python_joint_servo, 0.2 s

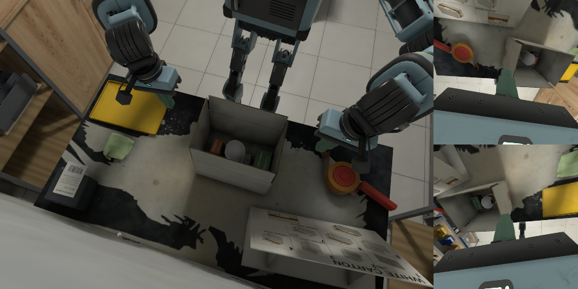R joints 103 12 -85 51 99 -91 33, 591 -82 1115, -3 20 -98, 11 -97 -20, 0. L joints 89 42 -58 73 84 -105 35, 552 310 1118, 2 -20 -98, 10 -98 20, 0. Torso joints 511. Base. Camera 883 200 1727, -35 -18 -92, -41 91 -2
right.servo_j([1.803, 0.210, -1.479, 0.887, 1.734, -1.595, 0.581])
right.gripper.move(0.000)
left.servo_j([1.546, 0.725, -1.012, 1.274, 1.471, -1.829, 0.612])
left.gripper.move(0.000)
torso.move(0.511)
base.move(0.000, 0.000, 0.000)

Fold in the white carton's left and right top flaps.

pass
